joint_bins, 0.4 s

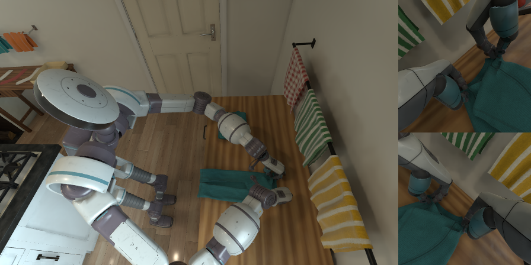R joints 94 37 -78 89 45 -56 44, 867 -99 832, 4 2 -100, 96 26 4, 0, tips 18 55 150, 25 67 153, 5 66 153. L joints 86 30 -69 86 38 -60 42, 867 47 800, 4 -2 -100, -97 26 -4, 1, tips 23 -53 148, 29 -73 152, 6 -75 152. Torso joints 434. Base. Camera 610 -421 1886, -14 57 -81, 99 8 -12

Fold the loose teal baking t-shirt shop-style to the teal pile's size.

128 128 128 128 128 128 128 0 128 129 128 128 128 128 128 127 128 128 129 128 129 128 127 128 24 127 136 131 128 124 130 128 126 130 128 128 128 128
